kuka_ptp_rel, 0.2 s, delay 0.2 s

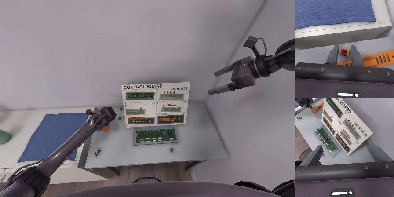R joints 152 -1 130 116 74 24 -57, 465 -298 430, 39 52 -76, 83 -56 4, 110. L joints 18 31 -41 87 -12 -96 -58, 499 310 62, 14 62 -77, 97 -23 0, 29. Torso joints 840. Base. Camera 132 -5 746, 64 -4 -77, -6 -100 0

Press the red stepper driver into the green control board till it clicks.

L: PTP_REL {A1 0.89, A2 -0.35, A3 -1.97, A4 -3.03, A5 0.36, A6 2.25, A7 1.12}
